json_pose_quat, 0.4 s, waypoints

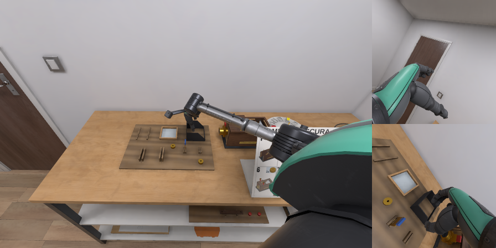R 571 -357 145, -7 -18 -98, 96 -27 -1, 50, tips 15 14 125, 24 81 125, 6 78 125, -10 40 66, -22 39 59. L 381 459 682, 69 -71 -15, -69 -58 -44, 96, tips 15 12 123, 21 -106 124, 4 -106 125, -13 -107 122, -28 -104 102. Base. Head -30 41. Camera 76 -42 667, 65 -37 -66, -50 -87 0
{"right": {"position": [0.571, -0.357, 0.145], "rotation": [0.053, 0.794, 0.600, -0.081], "gripper": 0.050, "thumb": [0.015, 0.014, 0.125], "index": [0.024, 0.081, 0.125], "middle": [0.006, 0.078, 0.125], "ring": [-0.010, 0.040, 0.066], "little": [-0.022, 0.039, 0.059]}, "left": {"position": [0.381, 0.459, 0.682], "rotation": [0.111, 0.614, -0.445, 0.643], "gripper": 0.096, "thumb": [0.015, 0.012, 0.123], "index": [0.021, -0.106, 0.124], "middle": [0.004, -0.106, 0.125], "ring": [-0.013, -0.107, 0.122], "little": [-0.028, -0.104, 0.102]}, "base": [0.000, 0.000, 0.000], "head": [-0.520, 0.717]}

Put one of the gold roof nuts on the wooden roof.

{"right": {"position": [0.591, -0.278, 0.103], "rotation": [0.009, 0.796, 0.605, -0.021], "gripper": 0.036, "thumb": [0.015, 0.020, 0.125], "index": [0.024, 0.072, 0.125], "middle": [0.006, 0.072, 0.125], "little": [-0.021, 0.039, 0.059]}, "left": {"position": [0.380, 0.459, 0.682], "rotation": [0.110, 0.615, -0.445, 0.642]}, "head": [-0.517, 0.715]}
